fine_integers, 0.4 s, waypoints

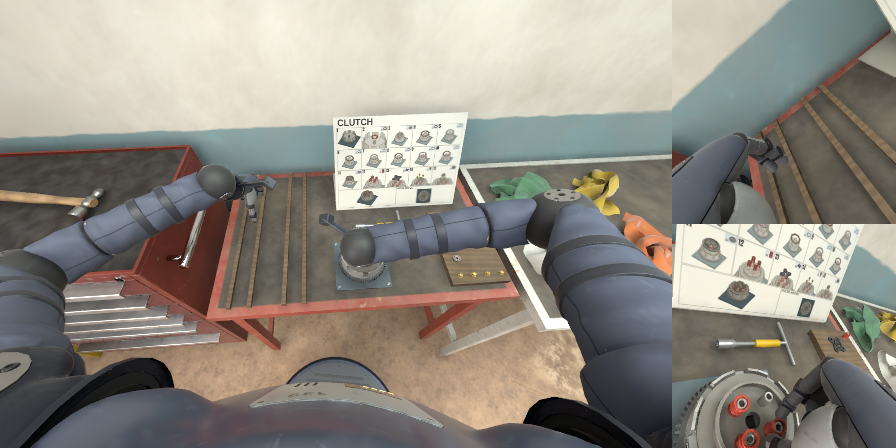R 445 -63 891, 1 3 -100, 80 -59 -1, 8, tips 15 30 124, 16 60 126, 7 45 62, -10 41 56, -22 42 51. L 560 277 928, 0 0 -100, -99 -15 0, 84, tips 15 3 125, 24 -97 126, 6 -97 125, -10 -40 66, -22 -39 60. Base. Camera 122 6 1476, 58 5 -82, 8 -100 0
44539,-6277,89063,-27865,-14056,-406,771,1481,2972,12393,1567,5980,12562,652,4504,6228,-1019,4147,5619,-2182,4155,5072,56041,27684,92816,23765,-20512,18,8443,1465,274,12453,2377,-9662,12555,626,-9676,12542,-994,-4032,6603,-2159,-3940,5962,0,0,0

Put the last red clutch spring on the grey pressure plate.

44546,-6282,89058,-27867,-14054,-403,1467,1474,2672,12390,1474,6648,12559,651,4403,6627,-1018,4045,5918,-2182,4054,5371,56041,27668,92821,23765,-20513,17,8398,1470,219,12456,2368,-9585,12555,621,-9666,12540,-995,-4026,6565,-2153,-3937,5943,5,2,-3
